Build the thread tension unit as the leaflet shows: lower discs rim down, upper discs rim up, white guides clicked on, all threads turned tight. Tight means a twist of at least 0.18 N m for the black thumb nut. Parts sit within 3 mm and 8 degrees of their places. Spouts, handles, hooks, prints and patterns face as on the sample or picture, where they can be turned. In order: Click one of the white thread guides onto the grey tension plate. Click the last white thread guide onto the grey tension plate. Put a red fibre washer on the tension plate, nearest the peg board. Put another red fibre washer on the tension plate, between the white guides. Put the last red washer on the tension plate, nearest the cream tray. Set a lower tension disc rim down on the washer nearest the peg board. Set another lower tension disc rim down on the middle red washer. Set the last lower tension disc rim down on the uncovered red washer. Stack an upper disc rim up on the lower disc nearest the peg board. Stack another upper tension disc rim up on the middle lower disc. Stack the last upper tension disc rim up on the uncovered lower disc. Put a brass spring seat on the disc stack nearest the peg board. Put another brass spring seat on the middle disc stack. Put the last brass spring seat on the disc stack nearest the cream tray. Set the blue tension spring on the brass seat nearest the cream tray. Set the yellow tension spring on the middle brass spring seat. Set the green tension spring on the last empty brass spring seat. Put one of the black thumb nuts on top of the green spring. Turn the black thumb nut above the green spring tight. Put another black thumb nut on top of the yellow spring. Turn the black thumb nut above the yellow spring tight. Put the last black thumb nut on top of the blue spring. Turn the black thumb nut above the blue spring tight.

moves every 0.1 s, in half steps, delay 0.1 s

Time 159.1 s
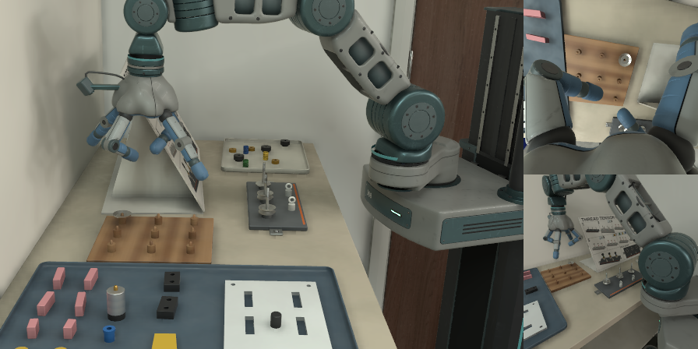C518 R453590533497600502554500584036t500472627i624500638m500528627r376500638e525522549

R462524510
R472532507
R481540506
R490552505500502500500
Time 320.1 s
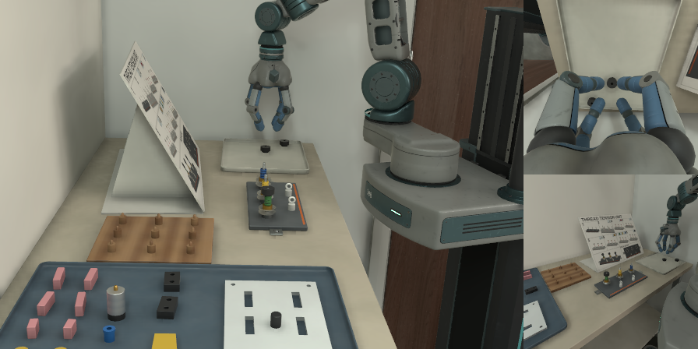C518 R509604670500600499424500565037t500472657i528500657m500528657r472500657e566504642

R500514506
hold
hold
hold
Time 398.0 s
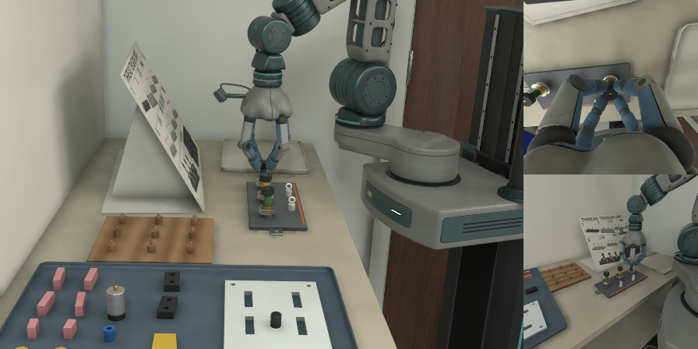C518 R507606598500600499574500568021t500479657i520500657m500520657r479500658e562503625

R500500500499438502500t500494500i506500500m500506500r494500500
R499500502499418502500t500496500i504500500
R501500503500402500500r498500500
R500500500500394500500
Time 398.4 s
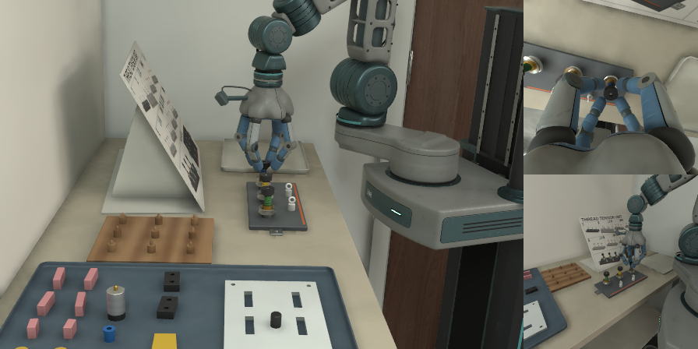C518 R507606598500600499539501592033t500474657i526500657m500525657r474500658e562503626

R501500498500390500500
R500500500499390502500
R500500500499390502500
R500500500500390500500
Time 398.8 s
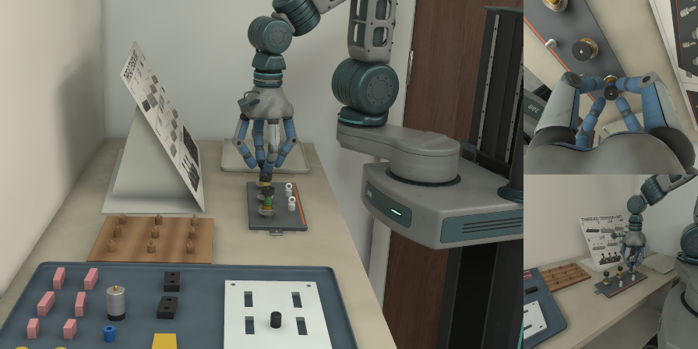C518 R507606598500600499461501592034t500473657i526500657m500526657r473500658e562503626

R500500500502390501500
R500500500500390500500
R500498500500390500500
R500500500499390502500
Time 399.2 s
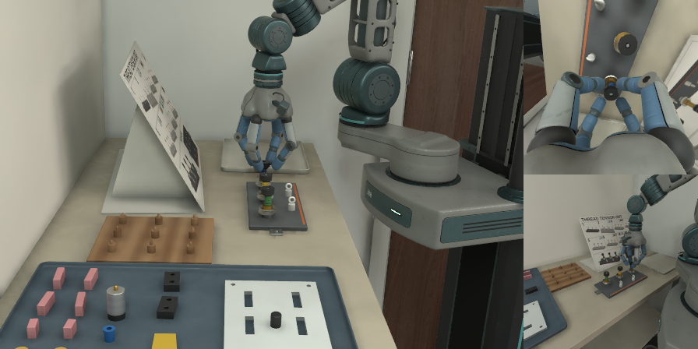C518 R507606598500600499406500535034t500473657i526500657m500527657r473500658e561503627

R500500500499390502500
R500500500500390500500
R498500499500388500500
R500500500502390501500
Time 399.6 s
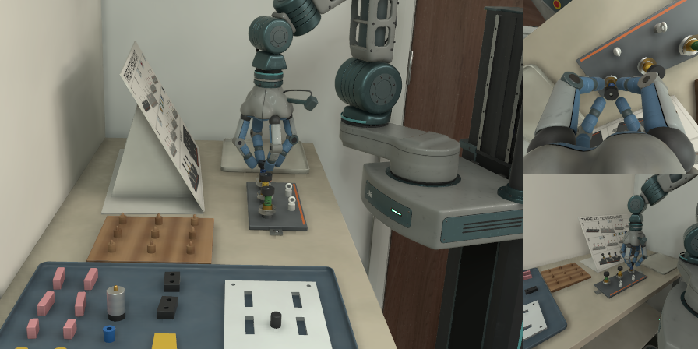C518 R507605598500600499410500456034t500473657i526500657m500527657r473500658e561503627

R500500500501390503500
R500500500500390500500
R500500500500390500500
R500500500500390500500
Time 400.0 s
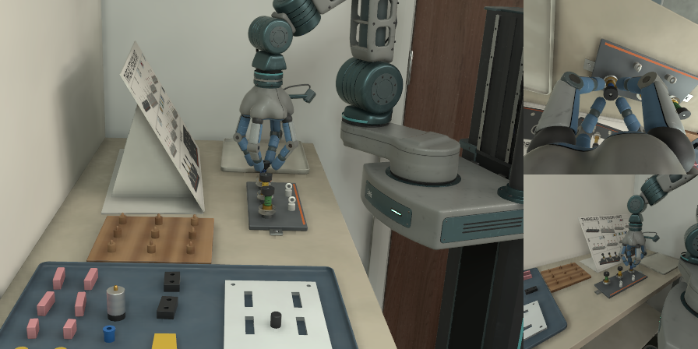C518 R507606598500600499471499404034t500473657i526500657m500527657r473500658e561503627

R500500500499390502500
R500500500499390502500
R500500500501390503500
R500500500502390501500
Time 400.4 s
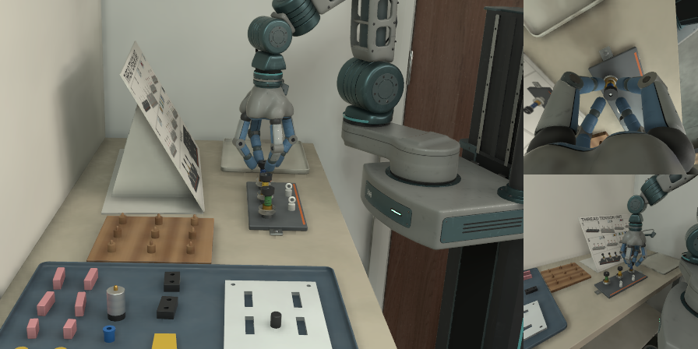C518 R507606598500600499550499413034t500473657i526500657m500527657r473500658e561503628

R500500500500390500500
R500500500500390500500
R500500500499390502500
R501498498499396502500
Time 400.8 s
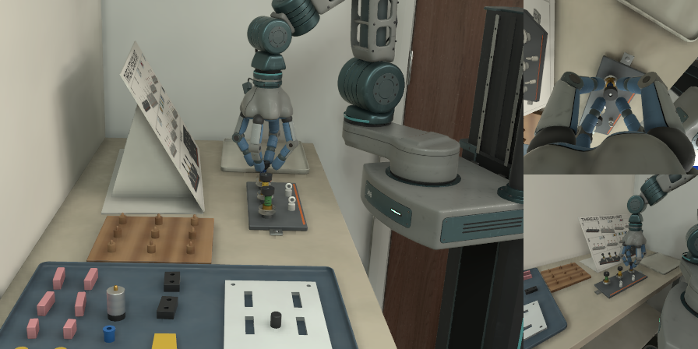C518 R507606598500600499597500476034t500473657i526500657m500527657r473500658e561503628

R500498500500434500500
hold
hold
hold
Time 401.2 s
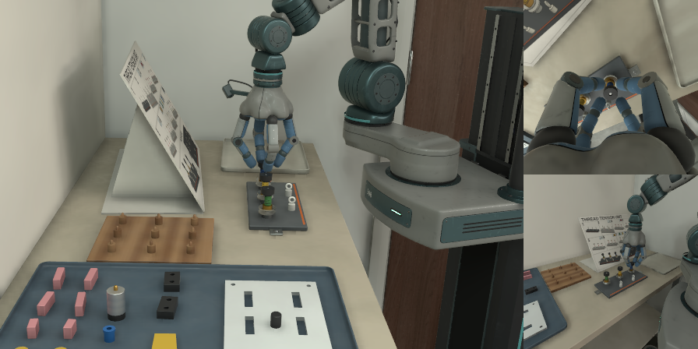C518 R507605598500600499597500526034t500473657i526500657m500527657r473500658e561503628

R500500500500506500500t500504500i496500500m500495500r506500500
R500500500500514500500
R500500500500530500500t500504500i496500500m500495500r506500500
R500500500500548500500t500504500i496500500m500495500r506500500
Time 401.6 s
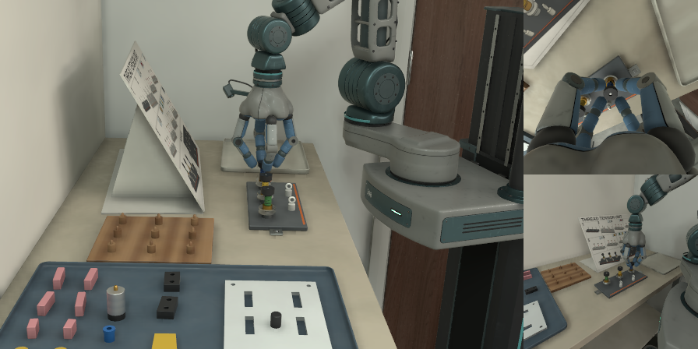C518 R507605598500600499598500521029t500476657i524500657m500524658r477500658e561503628

R500500500500574500500t500504500i496500500m500495500r506500499
R500500500500596500500t500504500i496500500m500495500r501500499
R500502500500606500500t500501500i499500500m500498500r503500499e499502504
R500502500501608498500t500504498i493500497m500492496r510500496
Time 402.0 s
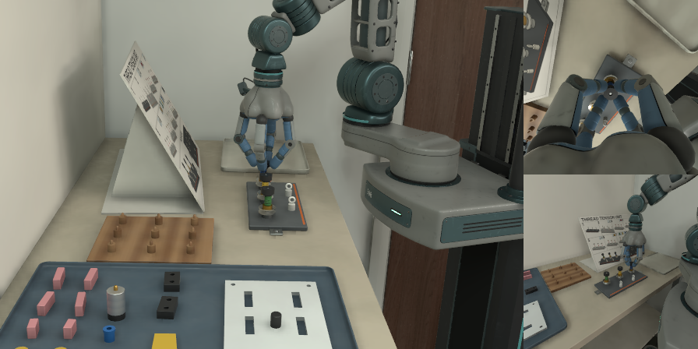C518 R507605598500600499595500470022t500479658i521500658m500520658r480500658e561503628

R502500501501608498500t500509495i486500493m500485492r517500492
R500502500501608498500t500512494i482500490m500481489r522500489
R501500503500608500500i483500491m500482490r520500489
R502500501500608500500
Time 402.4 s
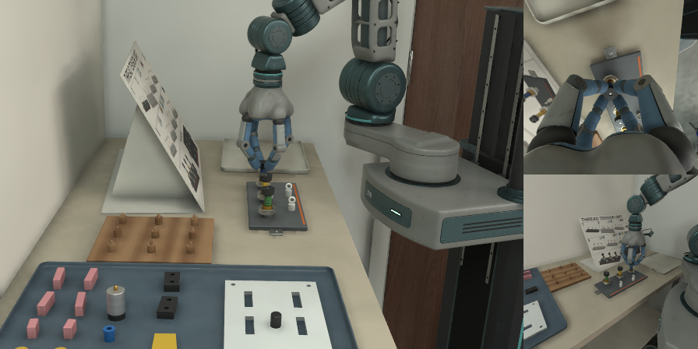C518 R507606598500600500545500411019t500480657i519500657m500519657r481500658e561503628

R500500500501608498500t500510495
R502500501501608498500
R502500501500608500500
R502500501498608499500
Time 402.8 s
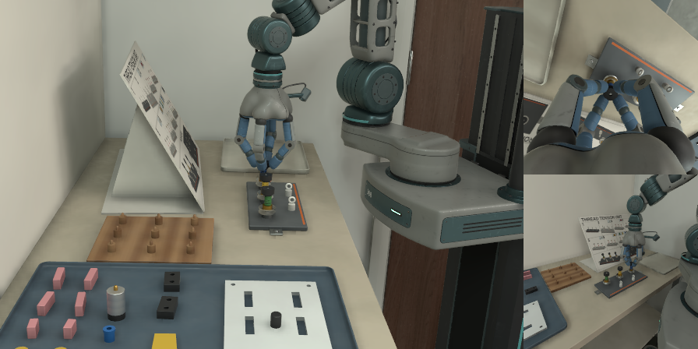C518 R507606598500600500468500405019t500481657i519500657m500518657r481500658e561503627

R502500501498608499500e498500506
R502500501501608498500
R502500501500608500500
R502500501499608497500
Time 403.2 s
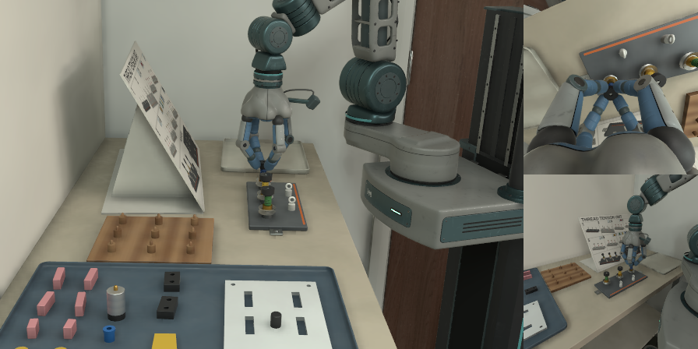C518 R507606598500600500410499457019t500481656i519500657m500519657r481500658e561503628

R502498501498608499500
R502500501500608500500
R503500499500608500500
R502500501498608499500
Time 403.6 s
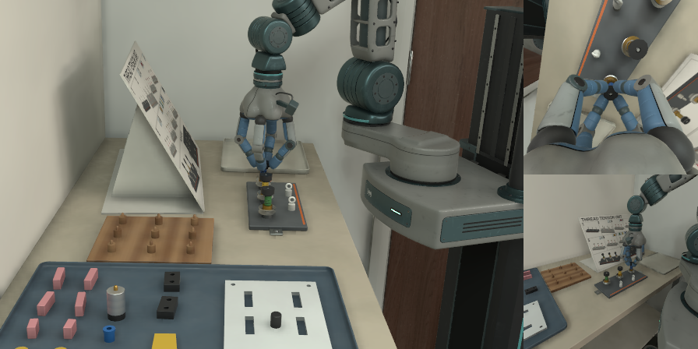C518 R507606598500600500406500534019t500481656i519500657m500519657r482500658e561503627

R500500500498608499500
R501500498501608498500
R501500498501608498500
R500500500500608500500
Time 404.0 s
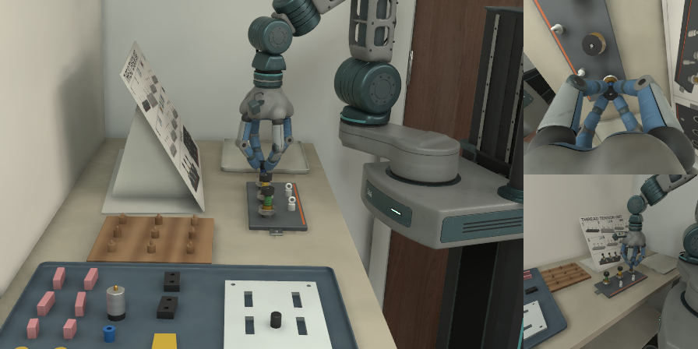C518 R507606598500600500459500591019t500481656i519500657m500519657r482500658e561502627

R500500500500608500500
R500500500500608500500e501500504
R500500500500608500500
R500498500500600500500
